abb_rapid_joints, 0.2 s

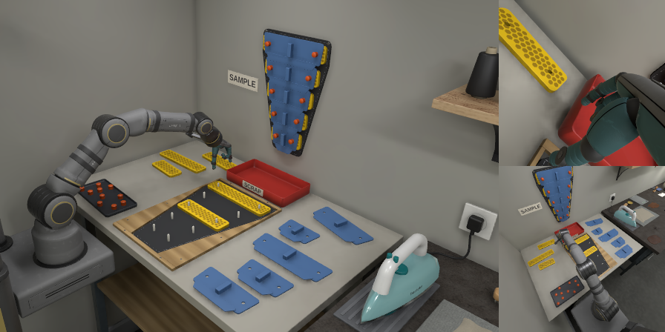R joints -2 42 -13 62 17 39 -13, 676 -33 68, 2 0 -100, 100 -1 2, 46, tips 13 -1 104, 12 79 106, 5 36 62. Torso joints 483. Base. Camera -373 -1127 809, 66 60 -44, 69 -72 4
MoveAbsJ [-2.5,42.3,-13.0,62.4,17.2,38.7,-13.3], vmax, fine, tool0;
g_MoveTo 45.9;
Set_thumb [12.7,-0.8,104.4];
Set_index [12.4,79.0,105.5];
Set_middle [5.1,36.4,61.9];
Set_torso [483.0];
Set_base [0.0,0.0,0.0];

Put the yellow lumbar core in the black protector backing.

MoveAbsJ [-9.7,50.6,-15.8,51.4,14.4,40.4,-3.1], vmax, fine, tool0;
g_MoveTo 46.2;
Set_index [12.4,79.2,105.5];
Set_middle [5.1,36.4,62.0];
Set_base [0.0,0.2,0.0];
